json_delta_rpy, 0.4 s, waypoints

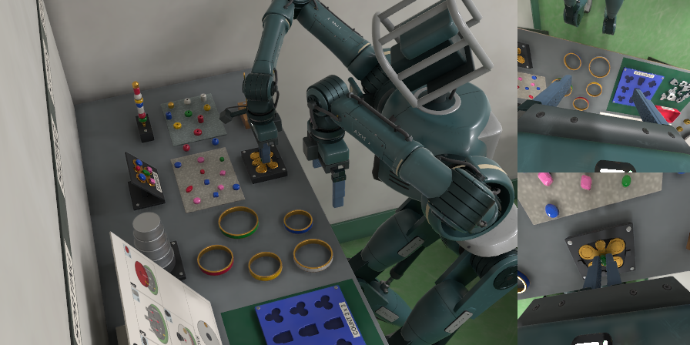R 372 -197 34, -1 0 -100, 1 -100 0, 11. L 324 138 230, 0 0 -100, 0 100 0, 110. Base. Camera 675 1144 1227, -15 -72 -67, -96 26 -6

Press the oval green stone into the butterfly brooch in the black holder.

{"right": {"position": {"x": 0.0, "y": 0.0, "z": -12.0}, "rotation": {"roll": 0.0, "pitch": 0.0, "yaw": 0.5}, "grip": 0.00}, "base": {"forward": -0.5, "left": -0.2, "turn_left": 0.0}}
